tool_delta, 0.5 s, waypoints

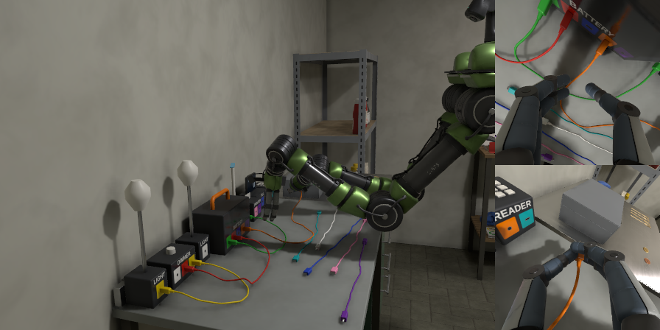R 200 453 1691, 6 45 89, 91 -39 14, 0, tips 0 -8 143, 12 -1 143, -12 13 148. L 50 430 1291, -16 99 -2, -11 0 99, 23, tips 0 21 146, 12 -19 147, -12 -19 147. Base. Camera 526, -1 20 98, 100 4 0

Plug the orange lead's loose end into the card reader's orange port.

R515473502551531456500t500512495i500496498m500478490 L500500500500500500501t500500500i500500500m500500500 B500500500
